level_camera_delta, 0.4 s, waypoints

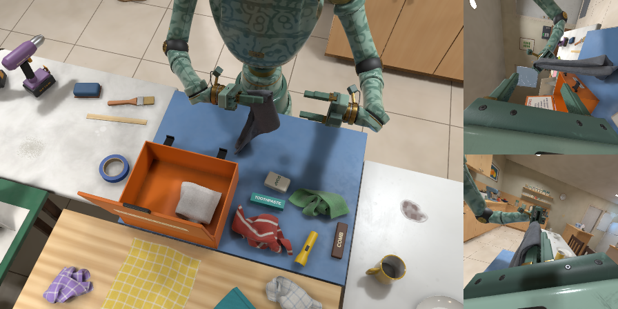R 67 1046 763, 96 -14 -25, -29 -53 -80, 3. L 210 1046 740, -97 0 25, -2 100 -9, 86. Base. Camera 1368, -2 88 48, 100 2 0

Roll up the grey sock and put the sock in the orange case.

R500500500561491483497 L500500500 B500500500
